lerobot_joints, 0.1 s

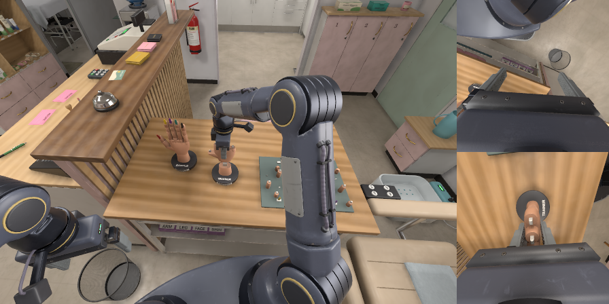R joints -19 42 -14 84 -12 59 -55, 533 -143 153, 0 0 -100, -94 34 0, 31. L joints -32 -22 -6 128 -20 84 31, 221 214 292, 0 0 -100, 0 100 0, 110. Torso joints 547. Camera 47 -21 738, 63 -18 -76, -27 -96 0
{"right_j1.pos": -19.3, "right_j2.pos": 42.2, "right_j3.pos": -13.5, "right_j4.pos": 83.6, "right_j5.pos": -12.3, "right_j6.pos": 58.7, "right_j7.pos": -54.6, "right_grip.pos": 29, "left_j1.pos": -32.0, "left_j2.pos": -22.0, "left_j3.pos": -5.9, "left_j4.pos": 128.0, "left_j5.pos": -20.2, "left_j6.pos": 83.7, "left_j7.pos": 30.7, "left_grip.pos": 100, "t1.pos": 547.3}

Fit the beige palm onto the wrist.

{"right_j1.pos": -19.0, "right_j2.pos": 42.5, "right_j3.pos": -13.5, "right_j4.pos": 83.6, "right_j5.pos": -12.3, "right_j6.pos": 58.4, "right_j7.pos": -54.7, "right_grip.pos": 0, "left_j1.pos": -32.0, "left_j2.pos": -22.0, "left_j3.pos": -5.9, "left_j4.pos": 128.0, "left_j5.pos": -20.2, "left_j6.pos": 83.7, "left_j7.pos": 30.7, "left_grip.pos": 100, "t1.pos": 547.4}
